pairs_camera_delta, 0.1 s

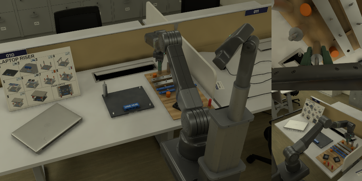R 158 -152 2093, 2 79 61, -19 60 -77, 25. Base. Camera 1213, -2 -79 -61

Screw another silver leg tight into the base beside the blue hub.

position x=-2 y=-14 z=-13 rotation rx=-0.2 ry=-3.0 rz=-2.3 grip=-10 | base forward=+0 left=+0 turn_left=+0.0
